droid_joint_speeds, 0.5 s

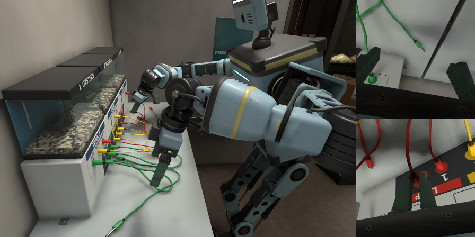R joints 95 30 -77 90 48 -91 78, 620 -186 104, 45 -19 -87, 37 93 -1, 13. L joints 126 74 -98 111 84 -80 38, 494 406 198, 33 1 -94, -1 100 1, 110. Torso joints 457. Base. Camera 478 856 545, -8 -90 -42, -100 7 3

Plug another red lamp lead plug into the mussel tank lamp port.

[0.12, -0.22, 0.06, -0.14, 0.16, 0.13, -0.55, 1.00, 0.00, 0.00, 0.00, 0.00, 0.00, 0.00, 0.00, 0.00, 0.000, 0.000, 0.000, 0.000]
